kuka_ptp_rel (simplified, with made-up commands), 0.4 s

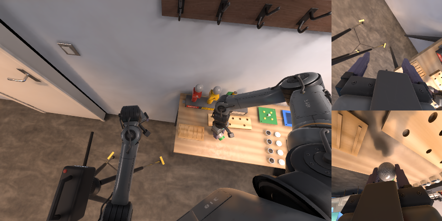R joints 44 62 -105 91 -54 -13 112, 183 -418 68, -36 -3 -93, 8 -100 0, 46. L joints 15 -4 -39 90 12 -100 27, 462 -11 241, 12 0 -99, 0 -100 0, 94. Torso joints 710. Base. Camera 208 -29 967, 31 -19 -93, -53 -85 0

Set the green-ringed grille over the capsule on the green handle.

R: PTP_REL {A1 -0.43, A2 16.53, A3 2.41, A4 14.07, A5 14.08, A6 -5.76, A7 -4.60}
R: GRIP(42.6)
